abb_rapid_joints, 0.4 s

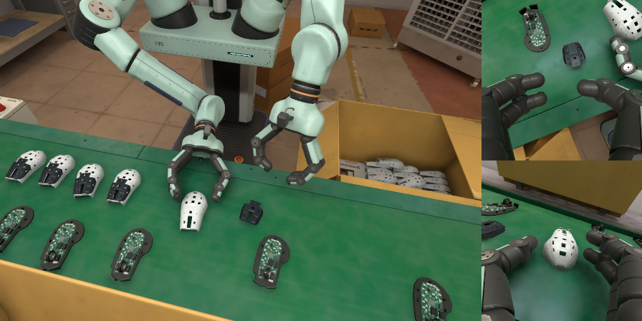R joints 0 93 33 93 29 -99 55, 737 146 30, 97 18 -14, 20 -96 19, 72, tips 0 -48 176, 15 46 178, -15 46 178. L joints -8 37 -30 105 38 18 10, 687 338 97, 44 -10 -89, -34 -94 -7, 43, tips 0 33 161, 15 -33 162, -15 -33 162. Torso joints 466. Camera 1076 322 582, -64 -12 -76, -22 98 2
T_ROB_R: MoveAbsJ [0.3,92.7,33.5,93.3,29.1,-98.8,54.6], vmax, fine, tool0;
T_ROB_R: g_MoveTo 71.5;
T_ROB_R: Set_thumb [0.0,-48.1,176.4];
T_ROB_R: Set_index [15.2,45.9,178.4];
T_ROB_R: Set_middle [-15.2,46.0,178.1];
T_ROB_L: MoveAbsJ [-8.0,37.5,-29.5,105.0,38.0,18.1,9.6], vmax, fine, tool0;
T_ROB_L: g_MoveTo 43.1;
T_ROB_L: Set_thumb [0.0,32.8,161.1];
T_ROB_L: Set_index [15.2,-32.5,162.4];
T_ROB_L: Set_middle [-15.2,-32.9,162.2];
Set_torso [465.5];

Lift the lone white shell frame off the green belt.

T_ROB_R: MoveAbsJ [-0.5,94.6,32.1,88.8,26.4,-96.8,55.6], vmax, fine, tool0;
T_ROB_R: g_MoveTo 71.9;
T_ROB_R: Set_thumb [0.0,-48.3,176.4];
T_ROB_R: Set_index [15.2,46.2,178.4];
T_ROB_R: Set_middle [-15.2,46.3,178.1];
T_ROB_L: MoveAbsJ [-7.6,37.4,-29.5,104.7,38.0,18.7,9.6], vmax, fine, tool0;
T_ROB_L: g_MoveTo 48.2;
T_ROB_L: Set_thumb [0.0,35.8,159.1];
T_ROB_L: Set_index [15.2,-34.5,160.4];
T_ROB_L: Set_middle [-15.2,-34.9,160.2];
